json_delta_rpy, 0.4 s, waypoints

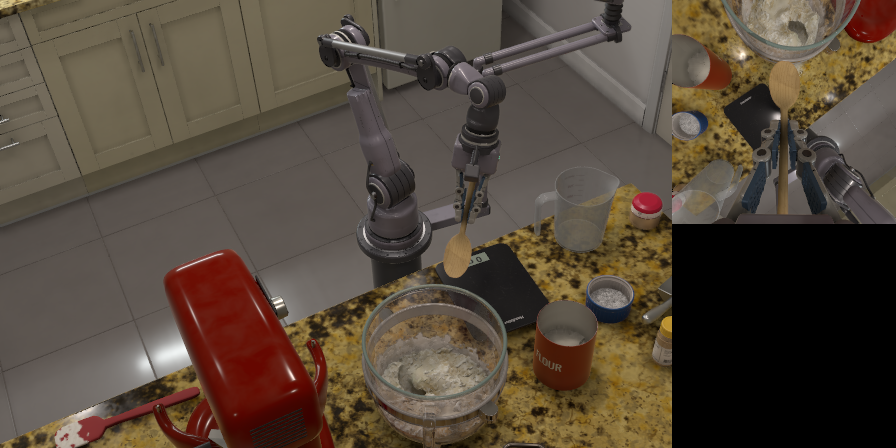R 273 57 1183, 14 -21 -97, -52 -85 11, 9. Camera 1372 -409 2345, -70 14 -70, 29 95 -9

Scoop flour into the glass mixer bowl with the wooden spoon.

{"arm": {"position": {"x": 74.2, "y": 72.1, "z": 12.7}, "rotation": {"roll": 6.6, "pitch": 4.1, "yaw": 13.9}, "grip": 0.00}}
